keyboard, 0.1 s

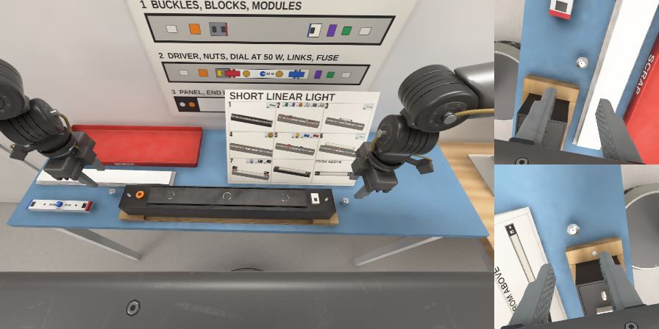R 293 516 265, 0 100 1, -3 1 -100, 46. L -413 513 293, 0 100 0, 2 0 100, 42. Base. Head 0 57. Camera 1500, 0 84 54, 100 0 0

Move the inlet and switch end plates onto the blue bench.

R> a19 r2 s4 z5 L> d20 r1 s7
